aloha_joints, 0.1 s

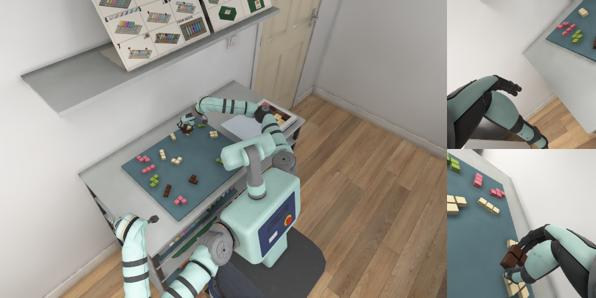R joints 100 61 -69 80 113 -64 17, 674 -151 84, 5 4 -100, 74 67 6, 39, tips 13 13 104, 18 65 105, 3 65 105. L joints -28 84 90 128 138 -118 74, 338 419 196, 0 0 -100, -100 -10 0, 81, tips 13 10 103, 18 -89 104, 3 -90 105. Torso joints 133. Base. Camera -190 533 1134, 44 -51 -74, -73 -68 3
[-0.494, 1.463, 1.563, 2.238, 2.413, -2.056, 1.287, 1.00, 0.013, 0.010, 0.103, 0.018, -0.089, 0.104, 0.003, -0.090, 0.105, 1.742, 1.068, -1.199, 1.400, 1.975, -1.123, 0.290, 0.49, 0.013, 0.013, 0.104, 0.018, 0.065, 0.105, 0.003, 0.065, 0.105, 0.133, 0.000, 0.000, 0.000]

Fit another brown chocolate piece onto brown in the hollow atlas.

[-0.494, 1.464, 1.563, 2.239, 2.413, -2.056, 1.287, 1.00, 0.013, 0.010, 0.103, 0.018, -0.089, 0.104, 0.003, -0.090, 0.105, 1.746, 1.147, -1.240, 1.493, 1.850, -1.076, 0.503, 0.31, 0.013, 0.018, 0.104, 0.018, 0.062, 0.105, 0.003, 0.063, 0.105, 0.133, 0.000, 0.000, 0.000]
